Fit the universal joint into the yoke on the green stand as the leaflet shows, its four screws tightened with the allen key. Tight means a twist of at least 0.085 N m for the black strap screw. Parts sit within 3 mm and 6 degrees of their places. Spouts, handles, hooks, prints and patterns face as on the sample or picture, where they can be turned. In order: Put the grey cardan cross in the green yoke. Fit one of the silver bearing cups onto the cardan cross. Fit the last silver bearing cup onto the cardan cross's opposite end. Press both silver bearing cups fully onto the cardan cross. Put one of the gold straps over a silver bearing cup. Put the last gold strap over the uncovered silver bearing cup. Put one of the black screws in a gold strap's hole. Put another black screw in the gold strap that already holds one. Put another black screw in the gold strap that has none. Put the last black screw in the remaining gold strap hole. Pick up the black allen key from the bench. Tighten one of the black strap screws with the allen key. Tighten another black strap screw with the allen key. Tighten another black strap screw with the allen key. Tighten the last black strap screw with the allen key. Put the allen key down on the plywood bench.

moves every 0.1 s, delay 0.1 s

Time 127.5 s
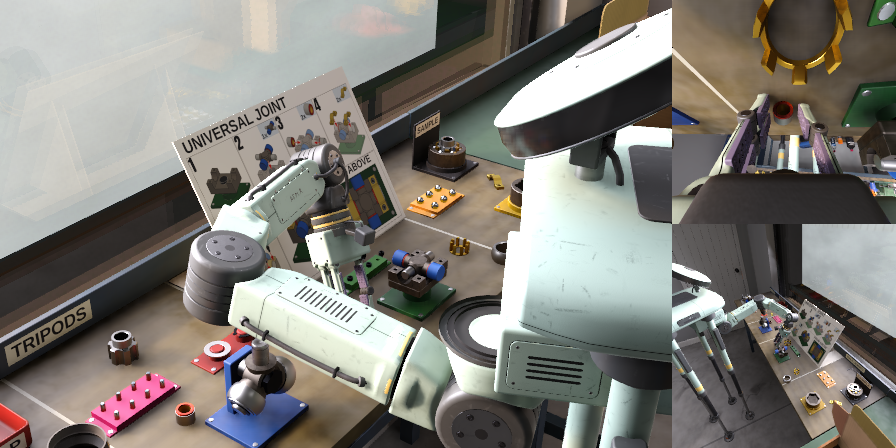C530 R511714552527586457576509565039e467658492

hold
R500500500502500501500
R501499499505501503500
R502499497509501505500
R502498496512501507500e496484481
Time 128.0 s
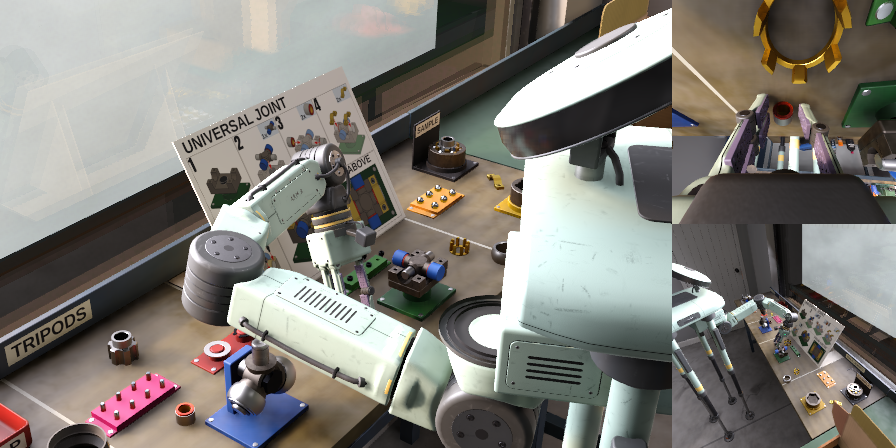C530 R511714552525588459576508565038e466657491

R503498496514501508500
R503498496515501509500
R503498495515501509500
R503497496515501508500
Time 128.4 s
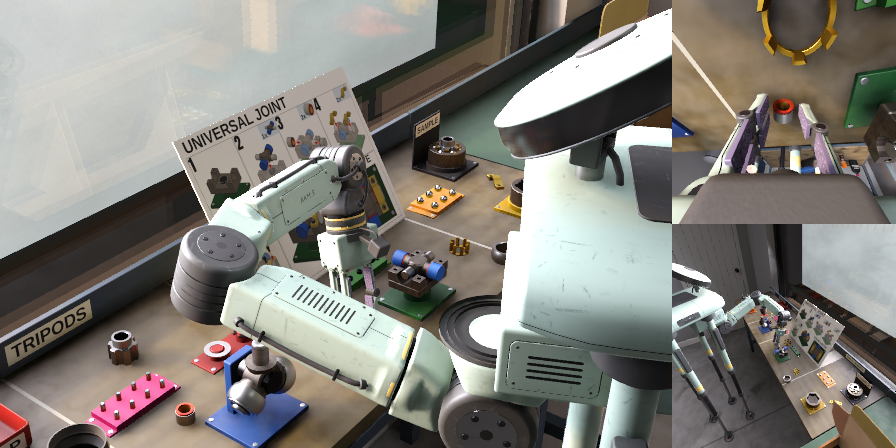C530 R512713550514596476576505565039e465651483

R503498496514502507500
R503498497512501506500e496498483
R502499498508501505500e495506490
R501499499505500503500e496510496
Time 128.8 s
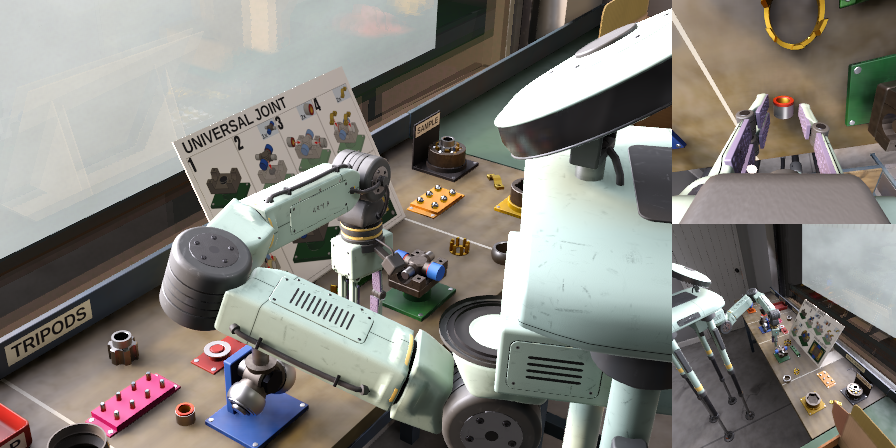C530 R513713548503600496577501564039e463647474

hold
hold
hold
R499500500
